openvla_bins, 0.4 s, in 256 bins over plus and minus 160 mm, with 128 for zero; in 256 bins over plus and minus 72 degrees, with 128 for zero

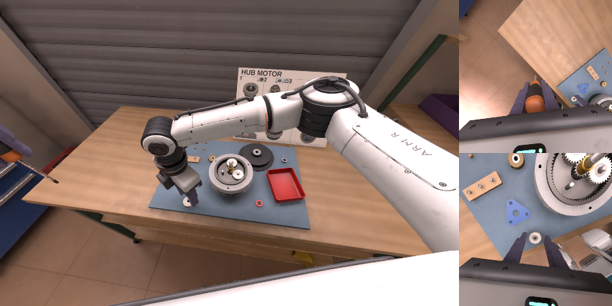R -131 138 489, 0 66 75, 75 50 -43, 48. L -445 5 312, 0 65 76, 67 -56 49, 29. Base. Head -8 49. Camera 510, 0 -66 -75

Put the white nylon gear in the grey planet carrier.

128 130 130 128 128 128 95 128 128 128 128 128 128 0 128 128 128 128 128
